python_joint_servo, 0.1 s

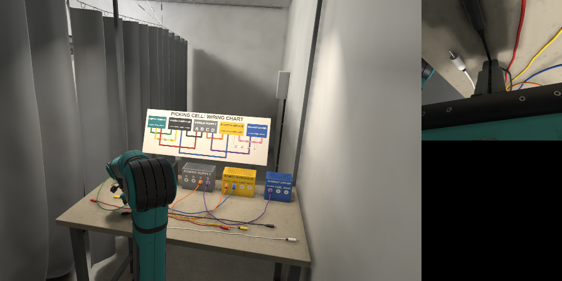R joints -28 -15 128 -20 81 128, 424 105 30, -3 -40 -92, 100 -8 0, 2. Base. Camera -642 -194 721, 95 -1 -31, 0 -100 3
arm.servo_j([-0.482, -0.257, 2.225, -0.348, 1.408, 2.228])
arm.gripper.move(0.002)
base.move(0.000, 0.000, 0.000)

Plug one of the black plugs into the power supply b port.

arm.servo_j([-0.483, -0.255, 2.229, -0.345, 1.400, 2.231])
arm.gripper.move(0.000)
